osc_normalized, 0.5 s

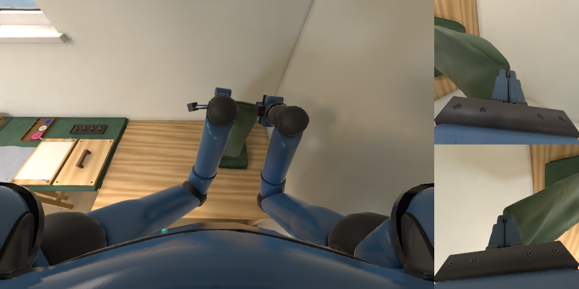R 538 -163 1344, 83 9 -55, -56 8 -83, 6. L 552 -12 1361, 82 0 -57, 56 -13 82, 6. Base. Head 0 57. Camera 100 0 1755, 54 0 -84, 0 -100 0

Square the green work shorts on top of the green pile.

[-0.002, -0.002, -0.076, 0.000, 0.014, 0.001, 0.93, -0.005, -0.010, -0.080, 0.000, 0.000, 0.000, 0.92, 0.000, 0.000, 0.000, 0.000, 0.000]
